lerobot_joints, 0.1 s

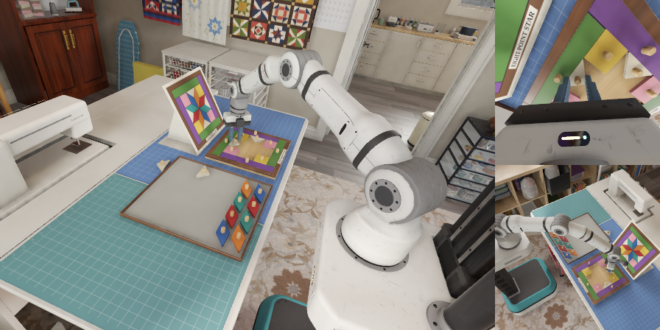R joints 44 69 57 0 54 6, 570 -493 43, 0 0 -100, -76 -64 0, 29. Torso joints 530. Base. Camera 270 488 662, 18 -78 -59, -94 -31 12
{"j1.pos": 44.0, "j2.pos": 69.1, "j3.pos": 56.8, "j4.pos": 0.0, "j5.pos": 53.9, "j6.pos": 5.8, "grip.pos": 26, "t1.pos": 530.0, "forward.pos": 0.0, "left.pos": 0.0, "turn_left.pos": 0.0}

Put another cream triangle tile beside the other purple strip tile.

{"j1.pos": 44.0, "j2.pos": 69.0, "j3.pos": 56.9, "j4.pos": 0.0, "j5.pos": 54.0, "j6.pos": 5.8, "grip.pos": 26, "t1.pos": 530.0, "forward.pos": -0.1, "left.pos": 0.0, "turn_left.pos": 0.0}
